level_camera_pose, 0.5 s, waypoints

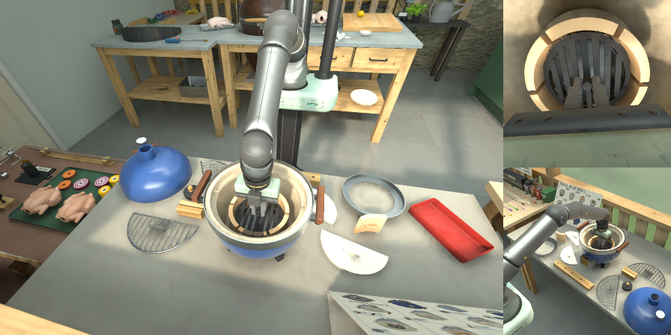R -3 538 398, 0 100 0, 97 0 -24, 15. Base. Camera 644, -3 68 73, 100 4 0
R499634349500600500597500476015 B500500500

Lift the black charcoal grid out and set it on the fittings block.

R499626349500600500597500476000
